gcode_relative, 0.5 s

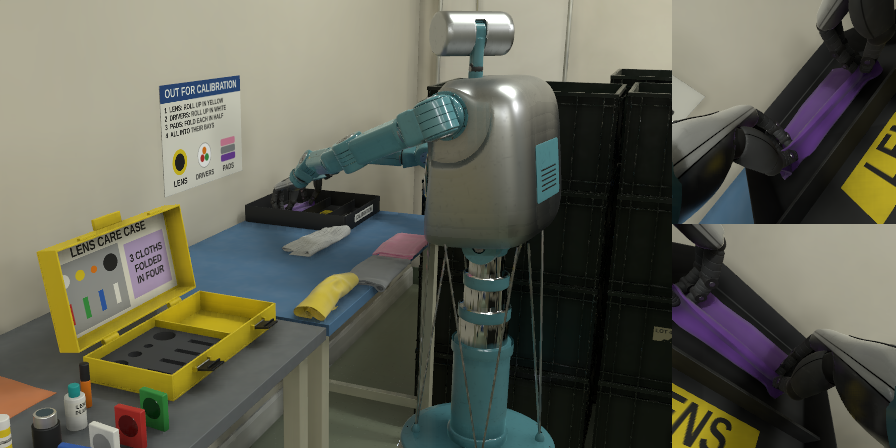R 709 -165 852, 14 1 -99, 99 7 15, 0, tips 14 42 123, 18 57 125, 4 55 124. L 691 6 849, 15 -2 -99, -98 10 -15, 0, tips 20 -43 123, 23 -59 125, 5 -55 124. Base. Camera -749 1958 1462, 52 -81 -26, -84 -54 1

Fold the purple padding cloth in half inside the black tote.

T1 G91 G1 X-6.8 Y-0.5 Z2.9 A-0.2 B1.1 C0.0 S0.0
T2 G91 G1 X-9.9 Y-1.3 Z4.2 A0.2 B1.3 C0.1 S0.0
